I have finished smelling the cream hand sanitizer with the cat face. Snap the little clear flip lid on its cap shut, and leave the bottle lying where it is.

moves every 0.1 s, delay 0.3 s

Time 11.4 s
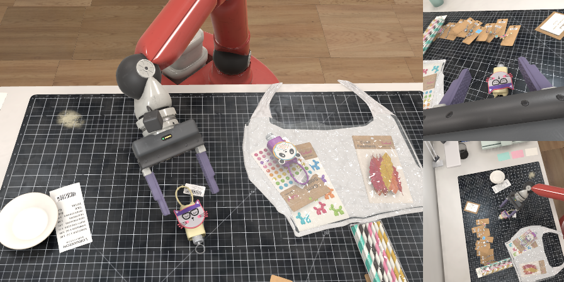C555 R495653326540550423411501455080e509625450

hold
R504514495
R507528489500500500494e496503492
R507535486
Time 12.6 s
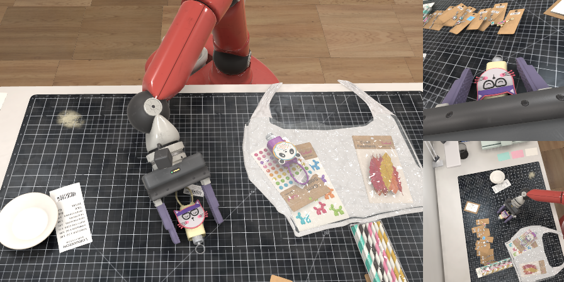C555 R498669319540550423411501454074e508627444

hold
R501499501
hold
hold
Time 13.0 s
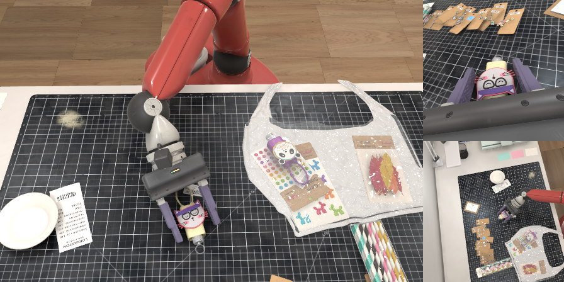C555 R498669319540550423411501455058e508627444

hold
hold
hold
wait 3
R501496499502501500500
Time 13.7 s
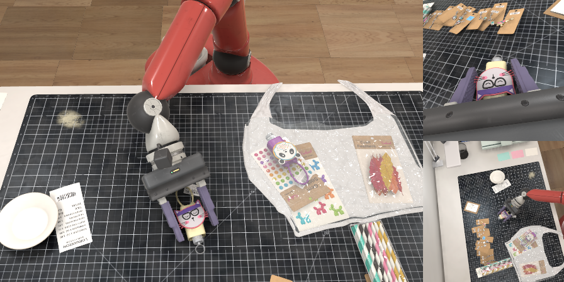C555 R498669319540550423411501455057e508627444

R501493497505501499500
R502490494508501499500
R503490491510502499500
R504490488512503500500
R505492486512503500500
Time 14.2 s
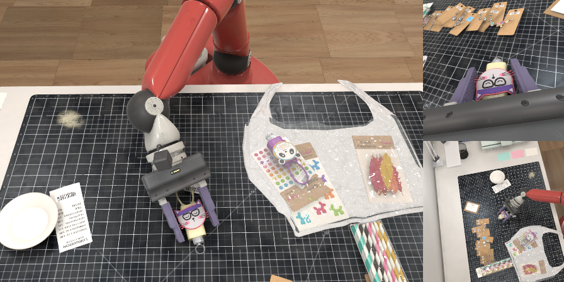C555 R498668318540554426411504455057e508628443

R506495484512504501500
R506498483511505503500
R506501484510505505500
R505503485509505506500
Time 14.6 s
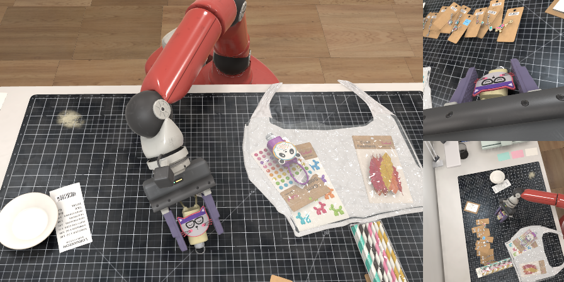C555 R500664313537566435409512460057e509632434

R504504487508504506500
R504504489506503505500
R504503489
R505503488500501501500
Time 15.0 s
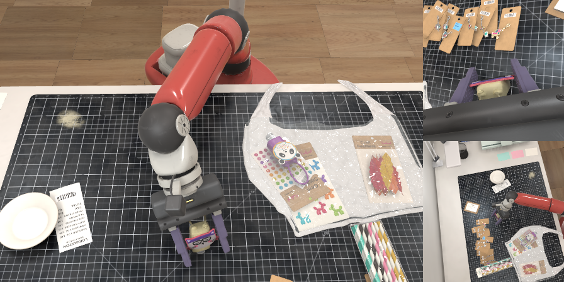C555 R502666306528578443406511468057e510641422

R504503490
hold
hold
R501500505498499504500
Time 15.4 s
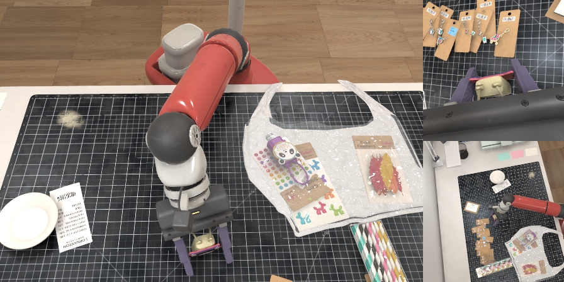C555 R503666303523581446405508472057e510648414

R501499510498499509500
R501500513498499512500
R502501513498498513500
R504503510498498514500
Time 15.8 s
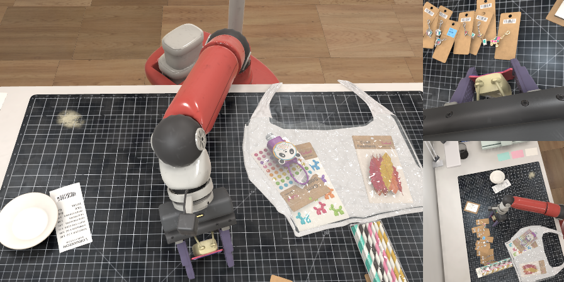C555 R504667302520581444404504471057e512648414

R504504508498499515500
R503504504497499515500
R503504502497499513500
R501504502498500508500
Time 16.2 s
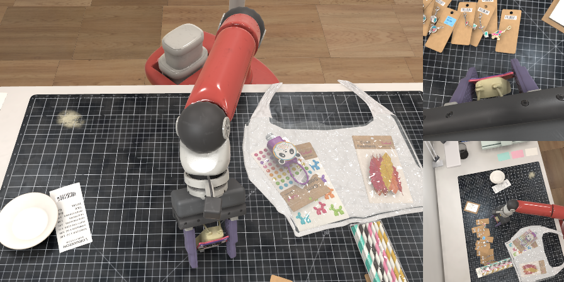C555 R505666306505581442406484469057e519640422

R500503502
hold
hold
R497499502501501488500
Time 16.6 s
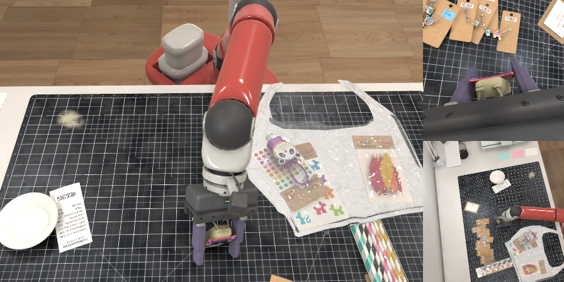C555 R506666307492579439410468470057e525637427

R494495502501502477500
R491496501501501472500
R492498501501499473500
R495504500501499480500
R498509499502499488500
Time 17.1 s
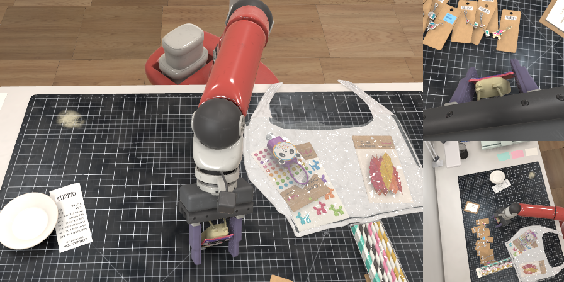C555 R505666307503580440406482472057e521637426

R500511498
R501511499501500498500
hold
hold
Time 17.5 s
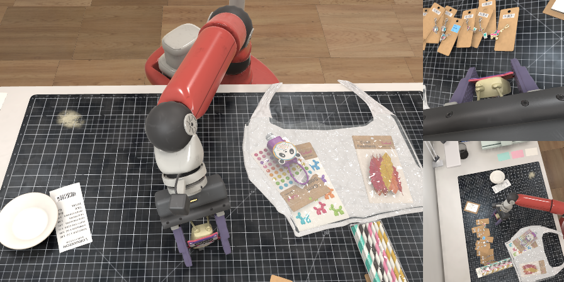C555 R502665307526576441405510471057e512640423

hold
R501499501488499497500
R501488502474498494500
R501484505466498493500
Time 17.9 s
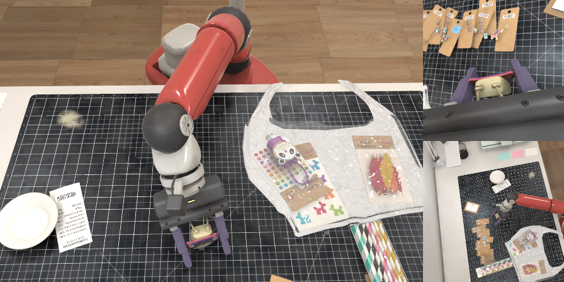C555 R502665307527576441405512471057e512640422

R501485505466498494500
R501492506469498495500
R500496507472498495500
R497499510479498496505
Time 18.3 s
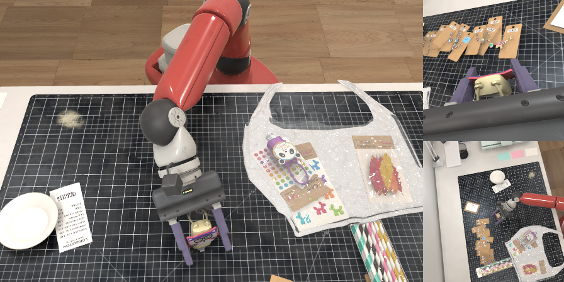C555 R503662307534553423407509466057e510632435

R493503514490497498500
R492509516501496500500
R492512515509496502500
R494512513513497504500
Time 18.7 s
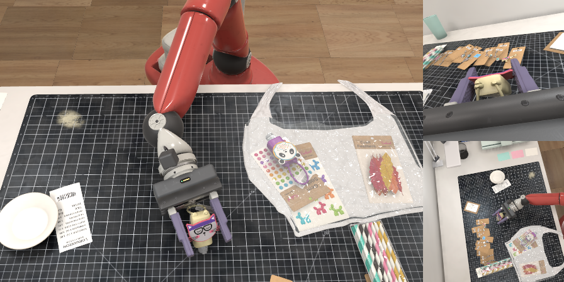C555 R503660309539518410408502461057e505628443

R495512512515497506500
R496513511514498507500
R497511509511499508500
R497508507508500508500
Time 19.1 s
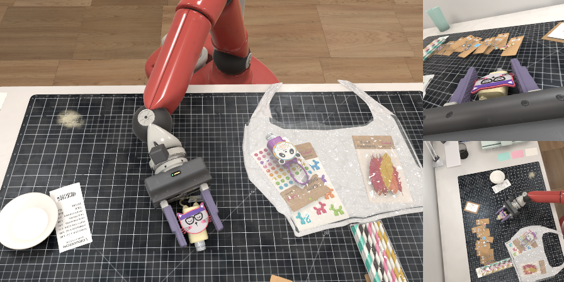C555 R500664315543526413410503457057e504627445

R499505505505500506500
R499502503503500503500
hold
hold
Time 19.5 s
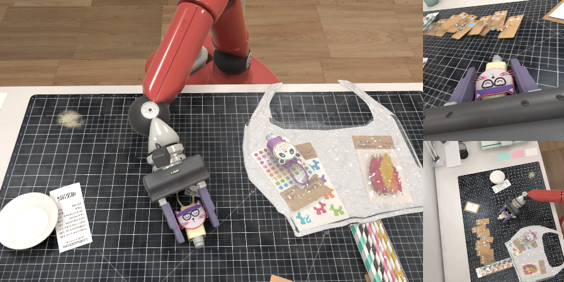C555 R498669319540544420410501455057e506627446

R500501501500499500519
hold
hold
hold
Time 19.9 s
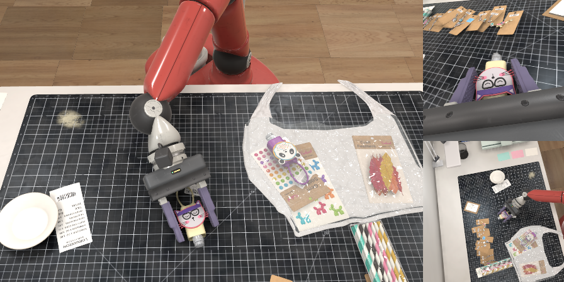C555 R498670319539547421410500456057e507627446

R500499500
R500490501
R499478504500500500504
R499464509
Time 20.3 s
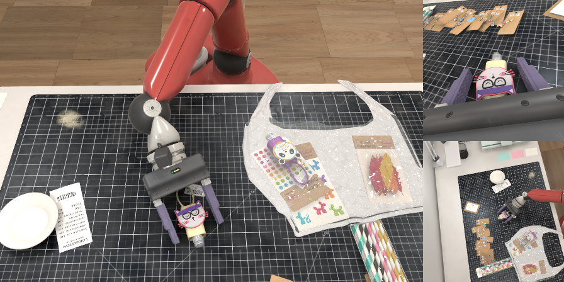C555 R498670319540547421411500455076e506627446

R497457513
R496460515
R496467515
R497481510
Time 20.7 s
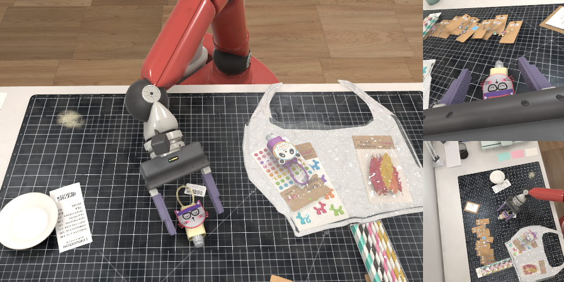C555 R498660321540547421411500455080e507626447

hold
R500499500
hold
hold
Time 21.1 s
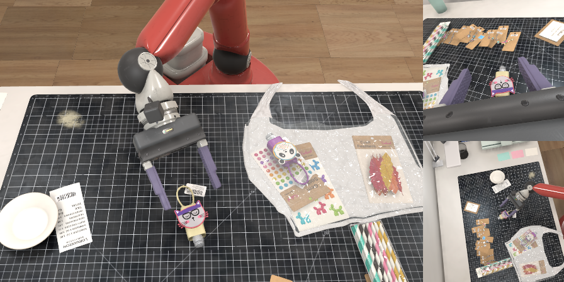C555 R496649326540547421411500455080e508624452

hold
hold
hold
hold
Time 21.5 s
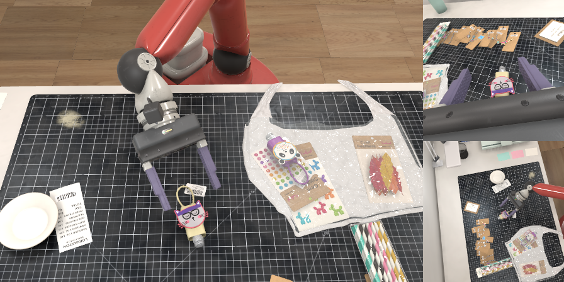C555 R496649326540547421411500455080e508624452

hold
hold
hold
hold
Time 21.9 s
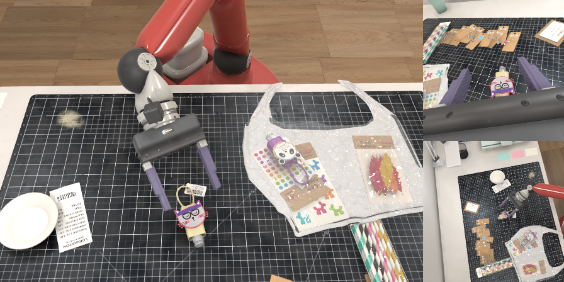C555 R496649326540547421411500455080e508624452

hold
hold
hold
hold
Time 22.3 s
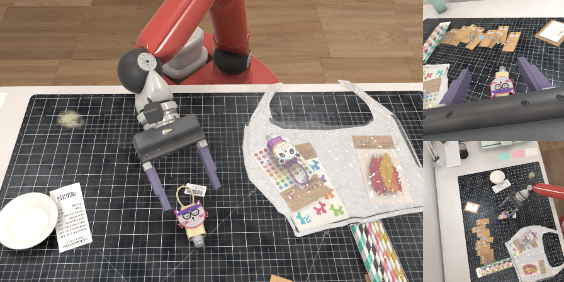C555 R496649326540547421411500455080e508624452

done
